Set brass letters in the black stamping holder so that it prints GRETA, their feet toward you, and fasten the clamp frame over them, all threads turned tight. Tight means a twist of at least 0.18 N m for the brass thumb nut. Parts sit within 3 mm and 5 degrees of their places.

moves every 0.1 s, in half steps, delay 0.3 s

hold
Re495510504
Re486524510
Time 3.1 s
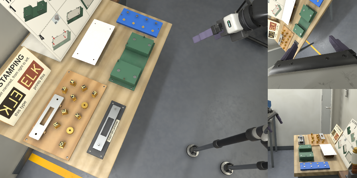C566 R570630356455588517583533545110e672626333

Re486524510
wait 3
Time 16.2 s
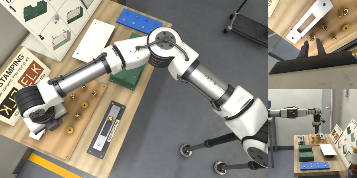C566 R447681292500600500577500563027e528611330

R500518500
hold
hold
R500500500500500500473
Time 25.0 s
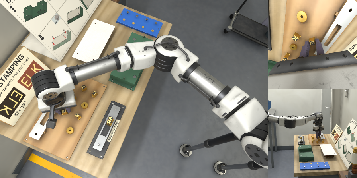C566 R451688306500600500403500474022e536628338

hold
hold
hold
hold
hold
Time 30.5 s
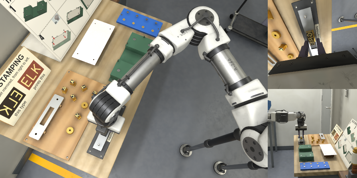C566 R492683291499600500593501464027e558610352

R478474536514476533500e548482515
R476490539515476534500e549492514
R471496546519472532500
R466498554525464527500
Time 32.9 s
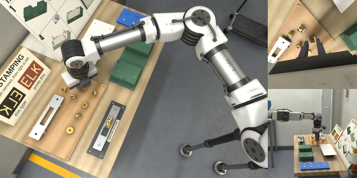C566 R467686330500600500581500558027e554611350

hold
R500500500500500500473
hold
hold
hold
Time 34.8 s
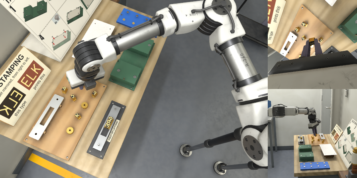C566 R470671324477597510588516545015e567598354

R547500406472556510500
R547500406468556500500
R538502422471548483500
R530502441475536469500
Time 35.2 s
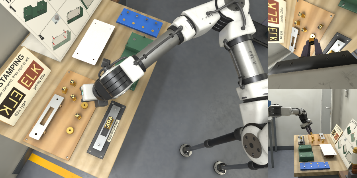C566 R478670309462592513592536515015e571599355

R524506451481526463500
R520512456486522464500e446502480
R518530466490522469500
R513546477492520476500
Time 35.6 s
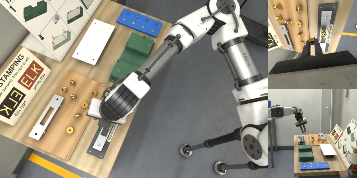C566 R486671293478597505595522479015e562601353

R508552491496512485500
R505542503
R503524507
hold
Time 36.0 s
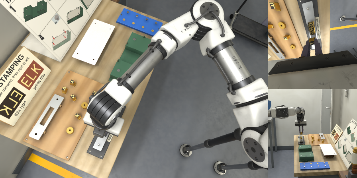C566 R490678287499600500593501464015e554606350

R500500500
hold
R500500500
R500502500
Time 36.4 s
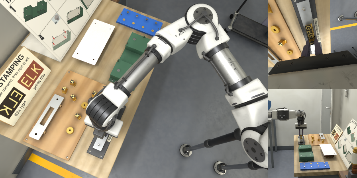C566 R490682288500600500593500463015e554607350

R501506503
R501508503
R501510503e502500501
R500510500e498498499
R500508500
hold
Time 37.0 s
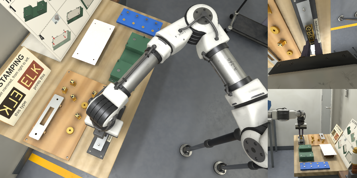C566 R490684288500600500593500463015e555608350

R502502501
hold
hold
R500504500500500500512
hold
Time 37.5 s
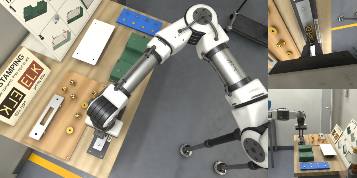C566 R491685288500600500593500463015e554608350

hold
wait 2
R500500500
hold
hold
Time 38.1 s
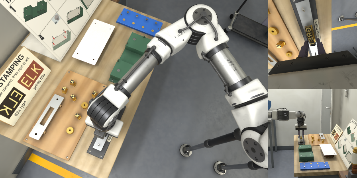C566 R491685288500600500593500463027e554608350

hold
R500470500501500503500
R498442503501500506500
R490440515503500517500
R479456527507500529500e540470512
R474476535510500536500e544476513
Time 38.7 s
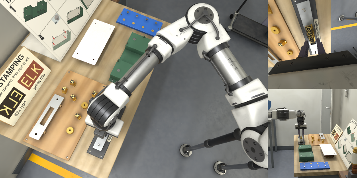C566 R490679289498600500593502463027e556605351

R472490539510500536500
R467498545511502534500
R458498556510502531500
R448500571510502521500
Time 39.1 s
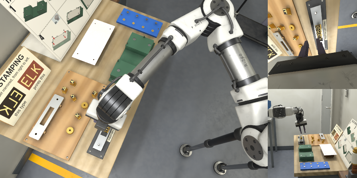C566 R485673295475597506590525464027e565601354

R437500586508504510500e502506501
R430500593507504504500e494498498
R432500590506502502500
R443500577501502491500
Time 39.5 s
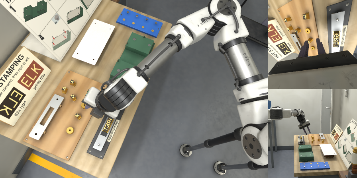C566 R474673310460591513584542465027e569603356

R455500564496502478500
R465500549490502469500
R473504537486502467500
R476510532486500467500
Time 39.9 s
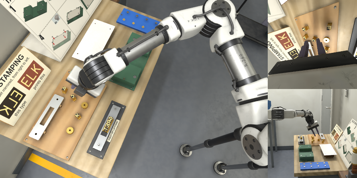C566 R461673326467593514586536464027e563604354

R479518527485500468500
R485532519488500475500e444522472
R491542510491500482500
R496530507
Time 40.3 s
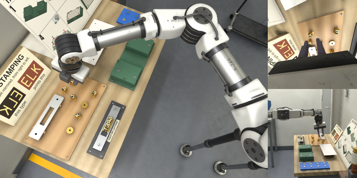C566 R456675333491600504592510461027e550608348

R499512502499502497500
hold
hold
R501514503
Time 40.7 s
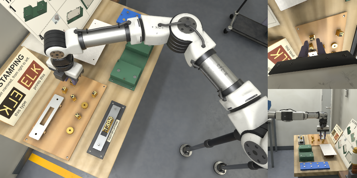C566 R455681335500600500592500460027e544612345

R501528503
R502532501
R500528500
R500518500
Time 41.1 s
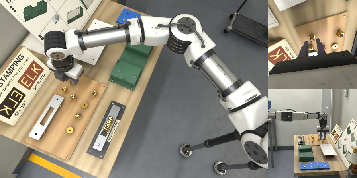C566 R455684335500600500592500460027e544613345

hold
hold
R500500500500500500473
hold
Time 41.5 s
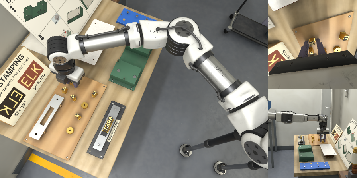C566 R455688335500600500592500460027e544616345

hold
hold
hold
hold
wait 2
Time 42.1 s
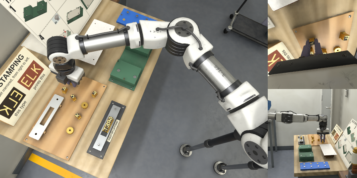C566 R455688335500600500592500460015e544616345

R500466500e504476501
R501432498501500503500e508456503
R506420492505500511500
R511432483511500519500
R514454476514500529500
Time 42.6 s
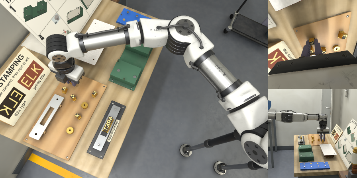C566 R455681335499600500592501460015e545611345

R518476469514500533500
R523492462514500536500
R526496457513498535500e560480521
R537498441508498527500
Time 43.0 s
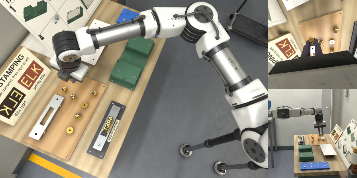C566 R458671330480597509589522461015e556604351

R550500423503496517500
R559502409498496506500
R562500402494496498500e504492501
R563500400490496493500e493490496
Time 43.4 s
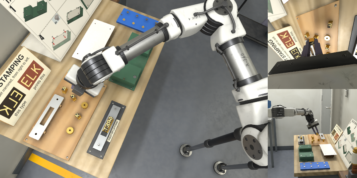C566 R466670318460590515583543465015e567601354

R559500405489496488500e484488492
R549502424488498478500
R536502442489498466500
R529506454490498462500
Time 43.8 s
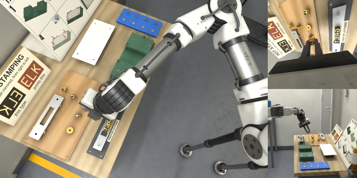C566 R479670298462592509585538465015e566599354

R526512457491500460500
R521530466492500466500
R516546477496498473500e460522485
R510550492497500486500e478520493
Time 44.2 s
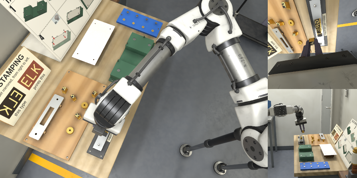C566 R487672287487599502592513463015e557599350

R506542502499500494500
R504524505
R501508503
hold
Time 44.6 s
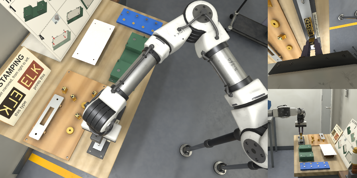C566 R489681284500600500593500463015e551604348

hold
R499502502
R499506504
R501510503
R502510501
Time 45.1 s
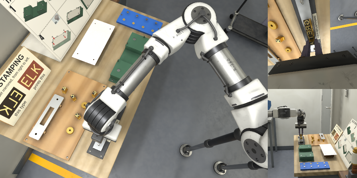C566 R489682285500600500593500464015e551605348

R500508500
R500508500
hold
hold
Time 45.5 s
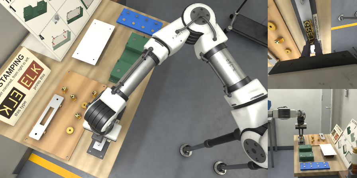C566 R489684285500600500593500464015e551606348

R500502500500500500512
hold
hold
hold
hold
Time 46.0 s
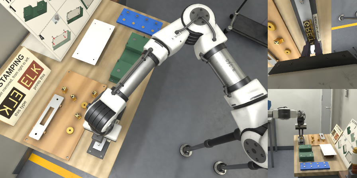C566 R489685285500600500593500464018e551606348

hold
R499470502501500503524
R494442501501500506500
R482442505503500517500e518462502
R467458509504500529500
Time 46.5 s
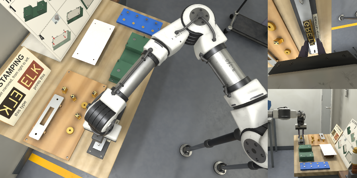C566 R489683285499600500593501464041e552605349

R459476514504500537500
R457490514506500538500
R448498516507500536500
R436500520506500533500e500506500
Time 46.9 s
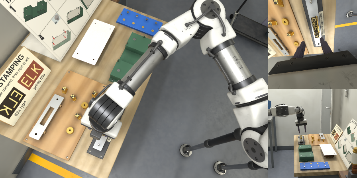C566 R483673287481598503591519464051e557600350

R417500526506500523500e480506491
R401498532504500512500e462514484
R393500534503500507500e455520481
R394500535e449518475
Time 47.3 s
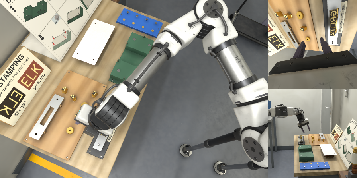C566 R469673291459591507585540465051e556601350

R411500529498502492500e443510466
R429502522496502478500
R446506516494500467500
R459510511493500464500
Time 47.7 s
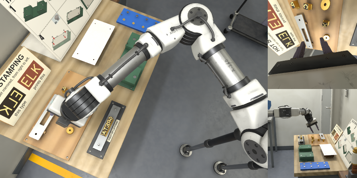C566 R448673298459591508584541465051e545604345

R470520509493500464500
R478530507492500466500
R486544503493500471500
R493546503496500481500e465524462
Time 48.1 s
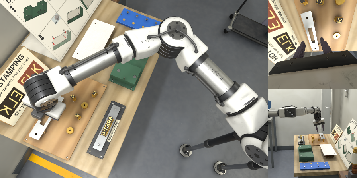C566 R438675300484599503592516464051e531609334

R497530501499500490500e485514480
Re493506493
R500500500
hold
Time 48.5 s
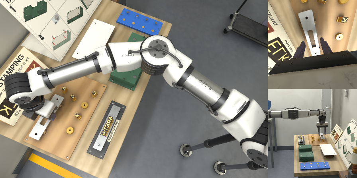C566 R436684301500600500593500463051e524614325

R499502502
R499512502
R500522500
R502526501
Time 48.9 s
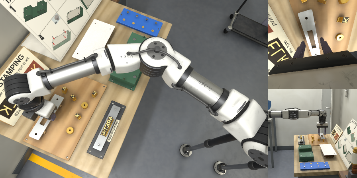C566 R436684301500600500593500463051e523615325

R502522501
R500514500
hold
hold
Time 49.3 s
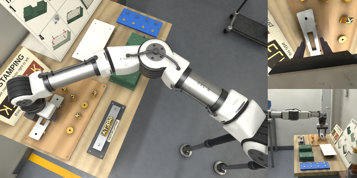C566 R437689301500600500593500463051e523617325

R500500500500500500460
R500500500500500500460
R500500500500500500460
R500500500500500500460
R500498500500500500490
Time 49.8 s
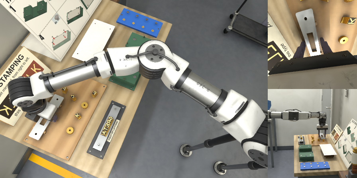C566 R436689301500600500593500463051e523618325

R500498500500500500490
R500500500500500500490
R500500500
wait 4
R500468500e502480501
R503438499501500503500e509460508
R513428499503500514500
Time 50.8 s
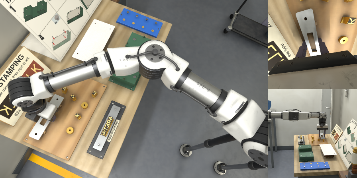C566 R436689301500600500593500463039e523618325

R527440496505500525500
R538462494508500532500
R547482491506500533500
R560496490506500533500
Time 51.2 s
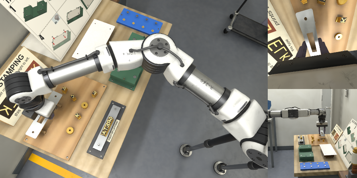C566 R438678301493600502593507463039e530609332

R574500487505500528500e580474554
R593500483e572476544
R607500481500498500500e567478536
R613502479498498492500e560478526
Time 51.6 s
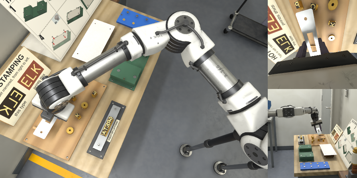C566 R449674299469595507588532464039e546604345

R609500482497500486500e553482521
R590500484494500477500e533488512
R574502487492500466500e509492501
R563508489492500461500e493496496
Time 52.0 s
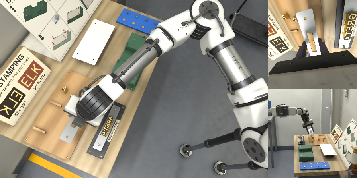C566 R472674296467594507588533465039e559599351

R557514490491500463500e491504496
R542528492493500474500
R523538494496500485500
R508528498
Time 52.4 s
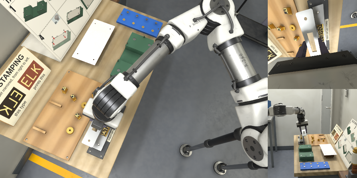C566 R488675294490599502592510463039e560598351

R500510500499500497500
R500500500
hold
hold
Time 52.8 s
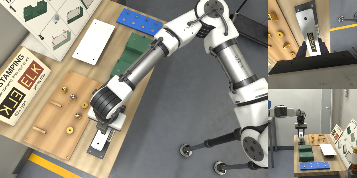C566 R492681293500600500593500463039e559602351

R500502500
R500506500499498502500
R500512500
R500514500
R500518500
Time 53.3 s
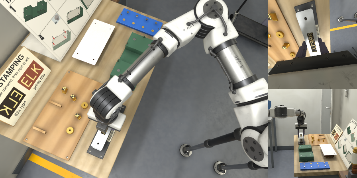C566 R492681293500600500593500463039e559602351

R500520500
R500518500
R500514500
R500508500
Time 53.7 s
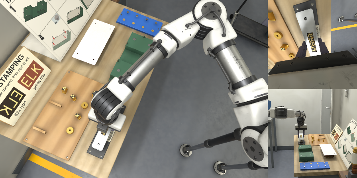C566 R492685293499600499593500464039e558605352

hold
hold
R500502500500500500511
hold
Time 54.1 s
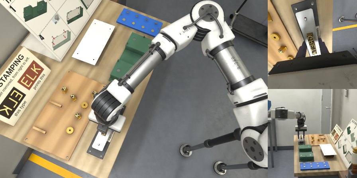C566 R492687293499600499593500464039e558606352

hold
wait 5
R500472500e502478497
R497442501499498502487e509462497
R492434509504482512500
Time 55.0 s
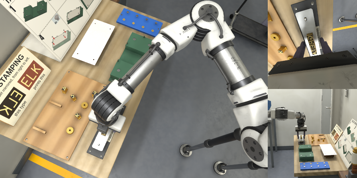C566 R492687293499600499593500464050e558606352

R484444516510466524500
R475464522514460529500
R469484528518458531500
R463496533522454532500e527490506
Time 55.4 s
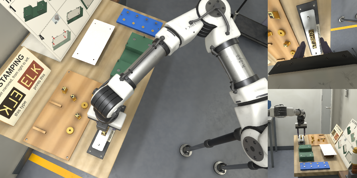C566 R491677294493600501596507472048e563598352

R460500538527446528500
R454500544528434509500
R449500547525428488500
R452500542515438471500
